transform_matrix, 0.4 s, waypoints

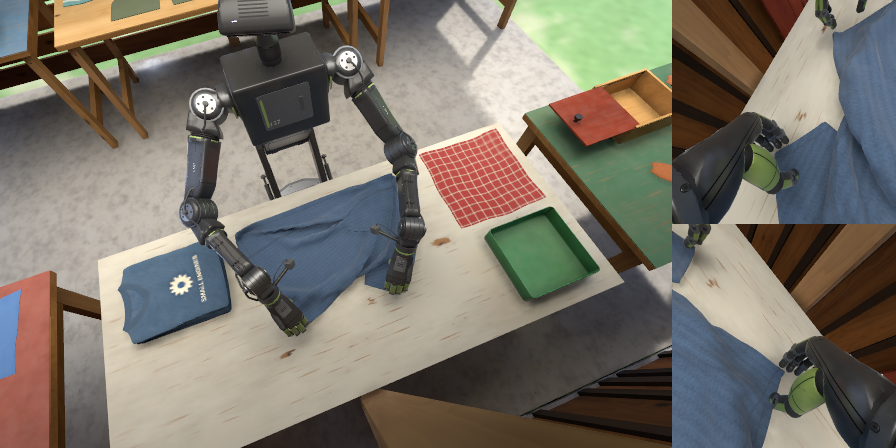R 644 -197 49, 0 1 -100, 92 39 0, 41, tips 15 19 124, 21 75 125, 4 75 125, -12 76 122, -28 77 109. L 642 138 44, -1 1 -100, -79 61 1, 41, tips 15 -18 124, 21 -75 126, 4 -75 125, -12 -76 122, -28 -78 109. Base. Camera 886 -105 1138, -42 12 -90, 36 93 -4
right matrix: -0.390 0.921 0.000 0.644 0.921 0.390 0.008 -0.197 0.007 0.003 -1.000 0.049; gripper: 0.041; thumb: 0.015 0.019 0.124; index: 0.021 0.075 0.125; middle: 0.004 0.075 0.125; ring: -0.012 0.076 0.122; little: -0.028 0.077 0.109
left matrix: -0.614 -0.790 -0.007 0.642 -0.790 0.614 0.006 0.138 -0.001 0.009 -1.000 0.044; gripper: 0.041; thumb: 0.015 -0.018 0.124; index: 0.021 -0.075 0.126; middle: 0.004 -0.075 0.125; ring: -0.012 -0.076 0.122; little: -0.028 -0.078 0.109
base: 0.000 0.000 0.000

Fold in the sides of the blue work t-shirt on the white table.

right matrix: -0.382 0.924 -0.001 0.646 0.924 0.382 0.008 -0.193 0.008 0.002 -1.000 0.022; middle: 0.004 0.076 0.125; ring: -0.012 0.076 0.121
left matrix: -0.614 -0.789 0.000 0.643 -0.789 0.614 0.011 0.138 -0.008 0.007 -1.000 0.018; middle: 0.004 -0.076 0.126
